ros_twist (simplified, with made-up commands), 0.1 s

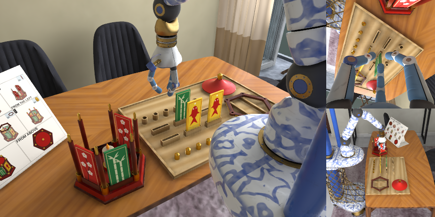R 441 115 957, 1 1 -100, 100 1 1, 27, tips 0 -21 147, 18 11 146, -18 11 147. Base. Camera -162 483 1366, 71 -42 -57, -52 -86 -1

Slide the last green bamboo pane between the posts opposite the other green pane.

twist: {linear: {x: 0.097, y: -0.190, z: -0.043}, angular: {x: 0.00, y: 0.00, z: 0.00}}
gripper: {position: 0.027}
thumb: {thumb_x: 0.000, thumb_y: 0.000, thumb_z: 0.000}
index: {index_x: 0.000, index_y: 0.000, index_z: 0.000}
middle: {middle_x: 0.000, middle_y: 0.000, middle_z: 0.000}
cmd_vel: {linear: {x: 0.000, y: 0.000}, angular: {z: 0.00}}
